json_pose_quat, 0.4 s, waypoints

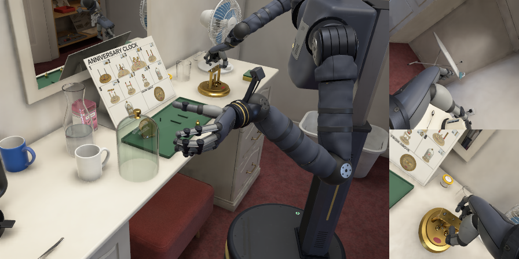R 395 -451 130, 0 -2 -100, 91 -41 1, 24, tips 16 20 106, 17 74 108, 6 44 74, -10 41 63, -22 39 59. L 447 561 390, 97 20 12, 19 -98 10, 96, tips 15 12 123, 21 -106 124, 4 -106 125, -13 -107 122, -28 -104 102. Camera 373 1229 762, 5 -86 -51, -99 -9 5
{"right": {"position": [0.395, -0.451, 0.130], "rotation": [0.008, 0.839, 0.543, -0.002], "gripper": 0.024, "thumb": [0.016, 0.020, 0.106], "index": [0.017, 0.074, 0.108], "middle": [0.006, 0.044, 0.074], "ring": [-0.010, 0.041, 0.063], "little": [-0.022, 0.039, 0.059]}, "left": {"position": [0.447, 0.561, 0.390], "rotation": [0.039, -0.656, -0.103, -0.747], "gripper": 0.096, "thumb": [0.015, 0.012, 0.123], "index": [0.021, -0.106, 0.124], "middle": [0.004, -0.106, 0.125], "ring": [-0.013, -0.107, 0.122], "little": [-0.028, -0.104, 0.102]}}

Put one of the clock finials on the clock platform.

{"right": {"position": [0.397, -0.390, 0.143], "rotation": [0.007, 0.768, 0.640, -0.001], "gripper": 0.025, "index": [0.017, 0.075, 0.108], "ring": [-0.010, 0.040, 0.066], "little": [-0.021, 0.039, 0.058]}, "left": {"position": [0.447, 0.562, 0.390]}}
